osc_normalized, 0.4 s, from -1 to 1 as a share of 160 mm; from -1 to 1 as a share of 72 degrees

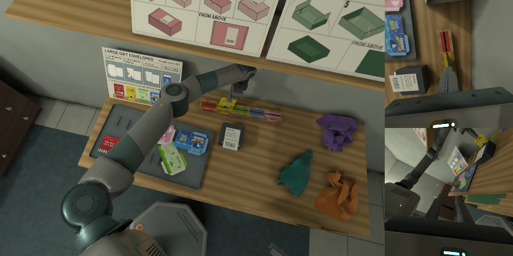R 429 -225 230, -22 97 -11, 34 -3 -94, 40. L 774 376 136, -6 7 -100, 75 67 0, 0. Base. Camera 274 77 1131, 23 27 -93, 78 -62 1

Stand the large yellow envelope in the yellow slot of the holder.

[0.000, 0.002, 0.001, 0.000, 0.000, 0.000, 0.37, -0.036, 0.042, -0.030, -0.044, -0.035, -0.001, 1.00, 0.000, 0.000, 0.000]
